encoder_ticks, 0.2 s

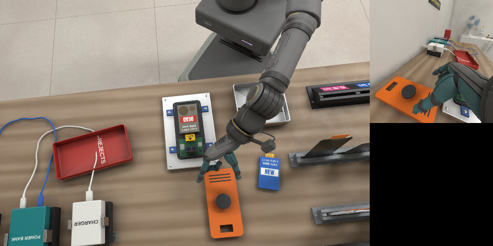R joints 110 -67 107 70 37 35 85, 649 270 870, 51 38 -77, 61 -79 1, 57, tips 13 -7 104, 13 87 104, 5 37 63. Torso joints 413. Camera 781 299 1588, -27 -23 -94, -54 84 -5
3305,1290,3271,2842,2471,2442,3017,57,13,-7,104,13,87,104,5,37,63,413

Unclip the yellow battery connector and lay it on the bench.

3292,1339,3279,2908,2457,2452,2945,39,13,6,94,13,75,98,5,36,63,413
